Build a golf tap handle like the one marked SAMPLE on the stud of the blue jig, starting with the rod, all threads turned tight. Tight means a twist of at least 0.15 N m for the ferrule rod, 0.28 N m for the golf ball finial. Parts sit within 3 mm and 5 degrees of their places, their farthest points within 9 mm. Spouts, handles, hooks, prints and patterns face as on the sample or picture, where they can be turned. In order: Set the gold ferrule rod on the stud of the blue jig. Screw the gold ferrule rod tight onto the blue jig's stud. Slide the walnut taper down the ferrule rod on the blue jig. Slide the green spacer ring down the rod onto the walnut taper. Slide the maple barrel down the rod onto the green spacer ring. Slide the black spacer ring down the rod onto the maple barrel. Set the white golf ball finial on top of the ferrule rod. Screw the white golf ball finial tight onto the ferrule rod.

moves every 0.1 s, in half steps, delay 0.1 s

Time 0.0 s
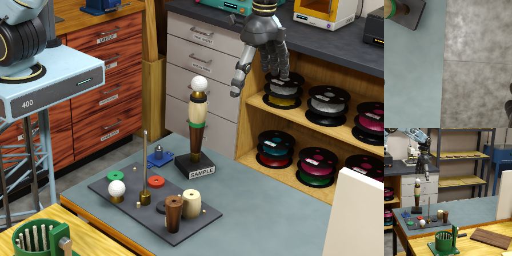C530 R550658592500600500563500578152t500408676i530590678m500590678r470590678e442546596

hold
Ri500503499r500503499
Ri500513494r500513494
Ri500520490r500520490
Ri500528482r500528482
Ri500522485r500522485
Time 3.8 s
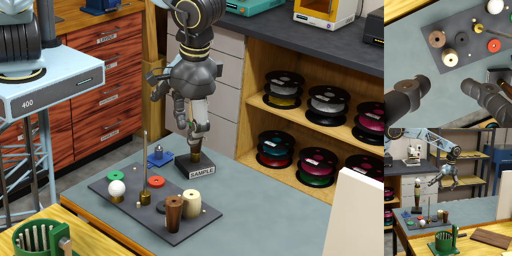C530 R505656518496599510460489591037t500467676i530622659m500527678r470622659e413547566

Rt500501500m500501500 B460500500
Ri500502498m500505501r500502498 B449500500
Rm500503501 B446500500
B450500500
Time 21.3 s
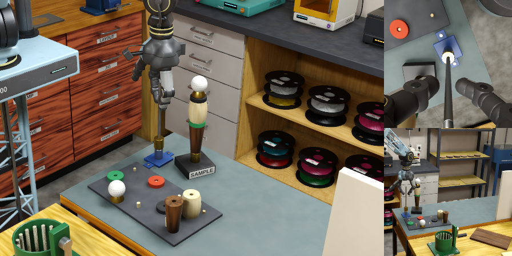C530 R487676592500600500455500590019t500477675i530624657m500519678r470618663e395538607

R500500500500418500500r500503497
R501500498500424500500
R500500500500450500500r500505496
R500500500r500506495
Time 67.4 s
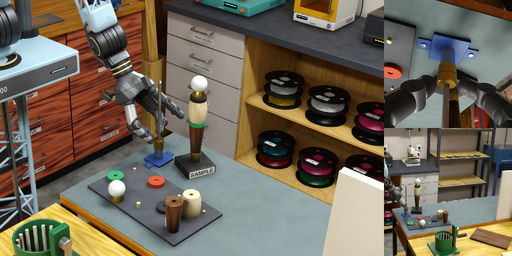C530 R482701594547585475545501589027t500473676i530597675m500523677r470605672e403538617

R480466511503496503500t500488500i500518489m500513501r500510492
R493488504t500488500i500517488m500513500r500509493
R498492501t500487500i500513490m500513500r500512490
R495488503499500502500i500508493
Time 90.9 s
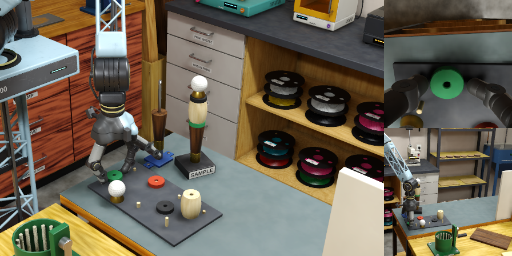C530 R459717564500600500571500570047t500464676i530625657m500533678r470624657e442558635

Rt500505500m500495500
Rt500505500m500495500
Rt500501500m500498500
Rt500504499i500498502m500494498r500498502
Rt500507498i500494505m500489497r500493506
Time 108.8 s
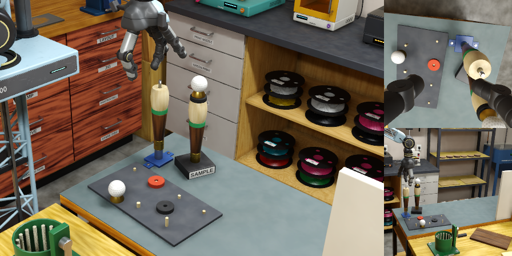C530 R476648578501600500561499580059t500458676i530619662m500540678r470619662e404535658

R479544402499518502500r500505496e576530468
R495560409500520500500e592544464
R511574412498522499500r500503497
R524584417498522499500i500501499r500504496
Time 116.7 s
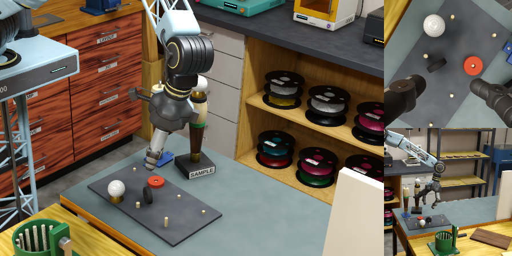C530 R488688542473596511514493599056t500460676i530622659m500539678r470625657e452570624

R509542498502438521500e536544513
R509550498500442521500
R507558498498446520500
R505558497495462515500
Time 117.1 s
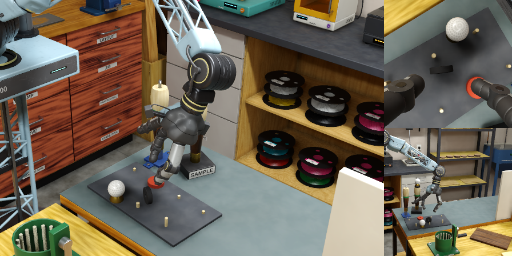C530 R489697541457590498474490596057t500459676i530622659m500539678r470625657e459579625

R499550498498482508500
R497530497498496501500
R497514497
hold
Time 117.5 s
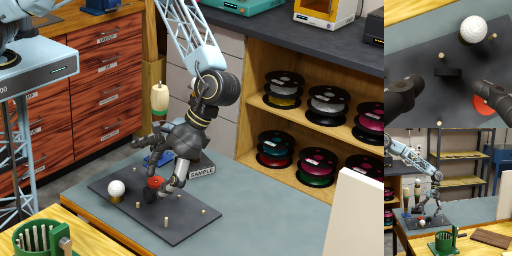C530 R489706540453588491462489592057t500459676i530622659m500539678r470625657e464585626

hold
hold
R494510498
R486520498e504506499
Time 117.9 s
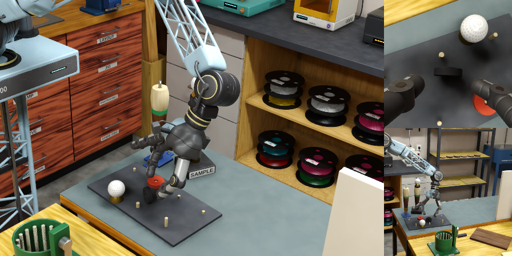C530 R489706540453588490462490592057t500459676i530622659m500539678r470625657e464585627

R480532496e507510498
R478536496e506510495
R482532497e503508490
R488522497e498500487
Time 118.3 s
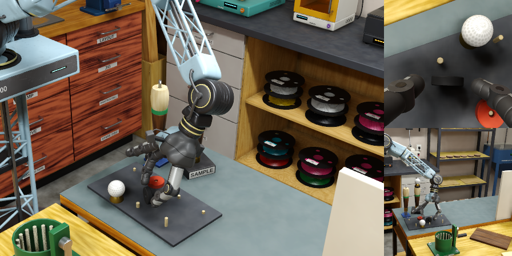C530 R485713540453588490462490592057t500459676i530622659m500539678r470625657e465586626

R494510498e496496491
Re497498495
hold
hold
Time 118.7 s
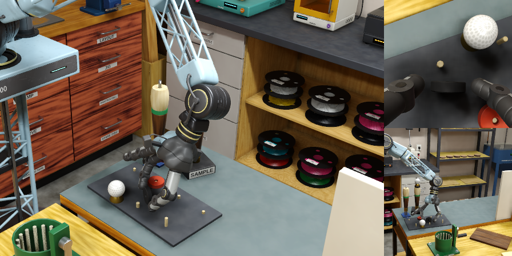C530 R484715539453588491462490592057t500459676i530622659m500539678r470625657e464587624

hold
Rt500504500i500502498m500496500
Rt500505500m500495500
Rt500505500m500495500
Rt500505500i500503497m500495500
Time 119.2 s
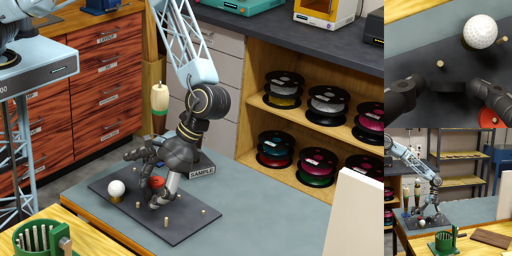C530 R484715539453588490462490592051t500462676i530622660m500536678r470625657e464587624

Rt500505500m500495500
Rt500505500m500495500
Rt500505500m500495500
Rt500501500m500498500
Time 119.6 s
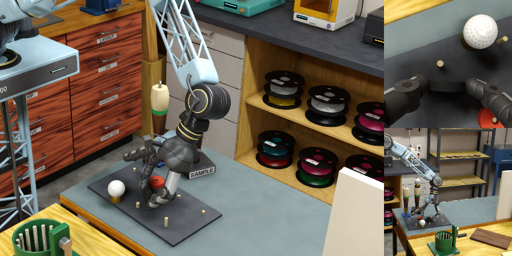C530 R484715539453588490462490592042t500466676i530621660m500531678r470625657e464587624

Rt500504499i500502498m500492498r500498501
Rt500509497i500499501m500485495r500495505
Rt500512497i500495504m500481494r500493506
Ri500492506r500492506
Rt500512497i500492506m500482495r500492506
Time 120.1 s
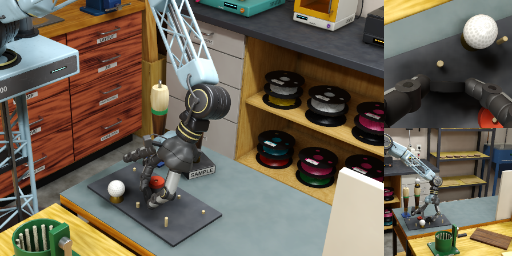C530 R484715539453588490462490592039t500467676i530619662m500529678r470621660e464587624

Ri500492506r500492506
Ri500492505r500492505
Ri500495503r500492505
Ri500498501r500492505
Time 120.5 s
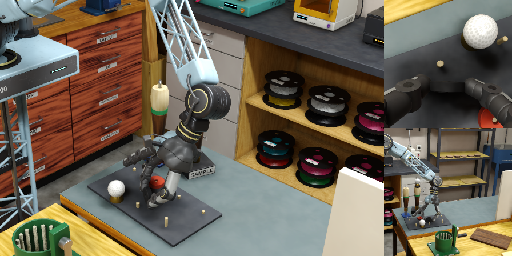C530 R484715539453588490462490592038t500468676i530609670m500529678r470611668e464587624

R500498500i500496502r500492505
R500488500r500492505
R500476500
R498458499i500495502r500497501
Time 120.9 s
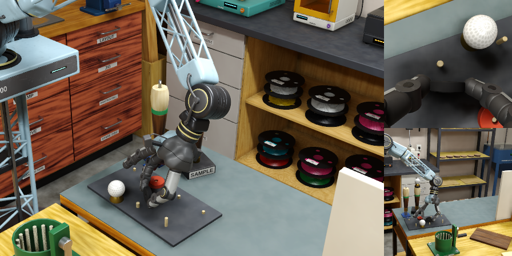C530 R484714539453588490462490592038t500468676i530604672m500529678r470601674e464586624

R498442499503500497500e479464508
R498424499506500485500i500496502
R496414501510500474500i500495502r500497501
R493414502515500465500
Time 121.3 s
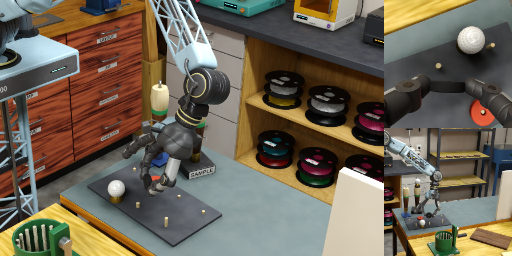C530 R484703539456590492462489592038t500468676i530599674m500529678r470598675e459578625

R493422508518500461500e404406478
R496434513518498459500e406416479
R495442515516500461500e406426479
R496456513514500467500e414440473
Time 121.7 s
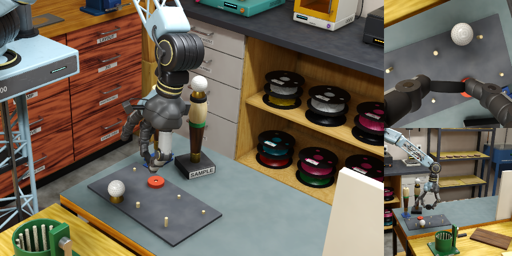C530 R484688541481598501458491590038t500468676i530595676m500529678r470595676e441559621

R497470512512500474500e423454465
R499478510510500480500e425460457
R497478510508500481500e422464454
R497478510508502481500e426472460
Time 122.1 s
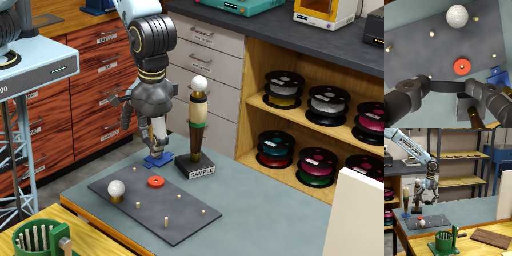C530 R484680544500600509457492590038t500468676i530595676m500529678r470595676e424549615

R497482510507502483500e435478464
R499484510506500485500e441482466
R497486510506500485500e443484467
R498486508506500485500e443488467
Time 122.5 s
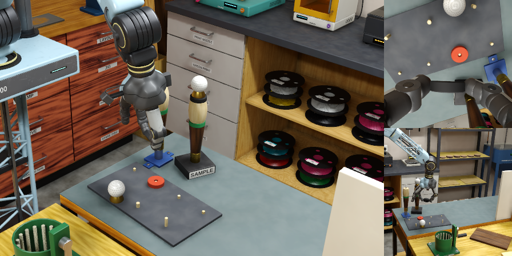C530 R484677546512598513456493590038t500468676i530595676m500529678r470595676e411544608

R498486508506500485500e443490467
R499486510506500487500e443492467
R499486510506500487500e445494467
R499488510506500487500e447496468
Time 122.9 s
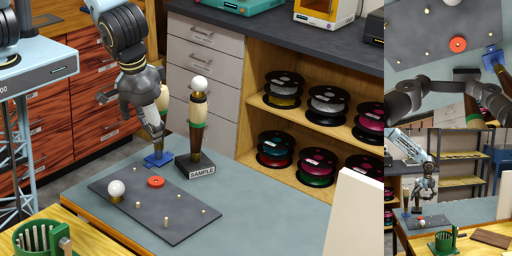C530 R484674548521596517456494589038t500468676i530595676m500529678r470595676e399541602

R498488508506500487500e447496468
R497488510506500487500e447498468
R497488510506500487500e447500468
R499490510506500485500e447504468
